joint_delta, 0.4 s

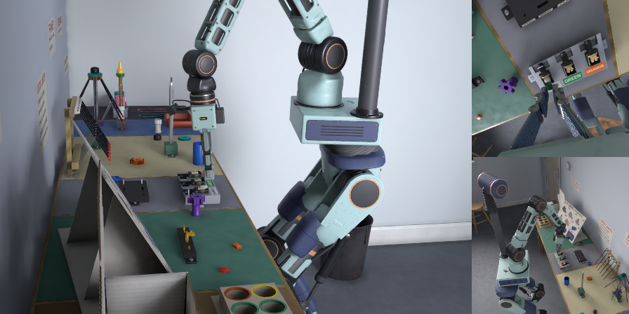R joints -34 33 3 117 4 35 33, 348 256 818, -11 1 -99, -1 -100 -1, 13. Torso joints 323. Base. Camera 346 1745 1322, -4 -95 -30, -100 3 4

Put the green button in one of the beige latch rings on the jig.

R576500508531462480369494
